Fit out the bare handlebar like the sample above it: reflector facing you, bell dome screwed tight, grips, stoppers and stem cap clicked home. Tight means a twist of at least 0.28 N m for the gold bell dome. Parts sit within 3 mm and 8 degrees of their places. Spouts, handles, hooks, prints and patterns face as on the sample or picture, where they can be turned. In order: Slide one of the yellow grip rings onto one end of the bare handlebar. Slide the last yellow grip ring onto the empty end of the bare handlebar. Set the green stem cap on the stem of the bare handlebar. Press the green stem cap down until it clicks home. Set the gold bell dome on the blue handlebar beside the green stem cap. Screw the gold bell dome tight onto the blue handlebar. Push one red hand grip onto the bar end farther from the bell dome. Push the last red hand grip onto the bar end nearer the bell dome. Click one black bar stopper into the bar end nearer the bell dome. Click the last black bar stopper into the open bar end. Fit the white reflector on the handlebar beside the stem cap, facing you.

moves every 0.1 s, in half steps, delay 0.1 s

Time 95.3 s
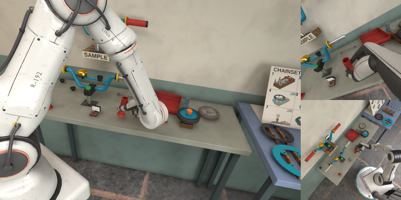C531 R483623435424547545557516581011t521543676i522590678m509562592r486558582l469558574e467505347

R529482517497516532500m500501497r499502498l500501498
R530484520499516533500
R532482521498516535500
R532484521496516534500m500501499r500502499
R532484521497516532500
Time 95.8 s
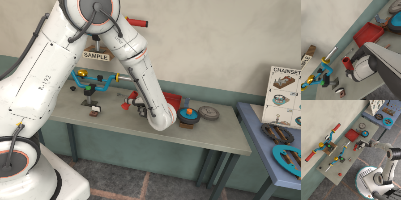C531 R491618441420525554560536572012t521543676i522590678m509563589r486560580l469559572e472509349

R532484521497516532500
R534482522498514535500
R533482523497514537500
R533484523496514534500
R533484523496512534500
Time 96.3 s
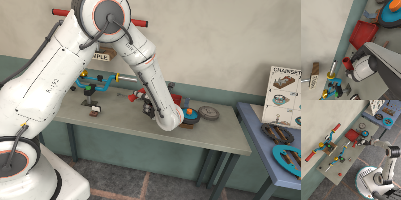C531 R500612448424501564553557562012t521543676i522590678m509564589r486561579l469559572e477513352

R532484525498512535500
R530484524497512537500
R528486523497510537500
R526484524497508537500
R521486524495506536500
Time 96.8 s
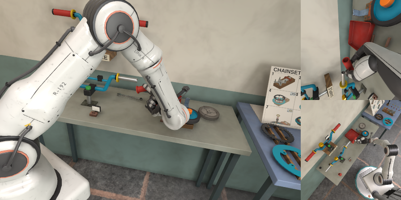C531 R510607457435476572534576555012t521543676i522590678m509564589r486561579l469559572e483519356

R513488522494504533500
R505490521494502533500
R499492515494502530500
R494496508495500524500
R488498505497500514500
